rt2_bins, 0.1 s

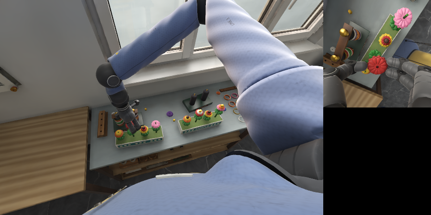R 517 58 972, 0 0 -100, -91 -42 0, 45, tips 0 -35 158, 15 32 160, -15 33 160. Base. Head -15 55. Camera 127 -21 1655, 55 -15 -82, -26 -97 0

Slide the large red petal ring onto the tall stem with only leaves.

0 127 135 125 128 128 128 185 128 128 128 128 128 128 128 128 128 128 128 128 128 128
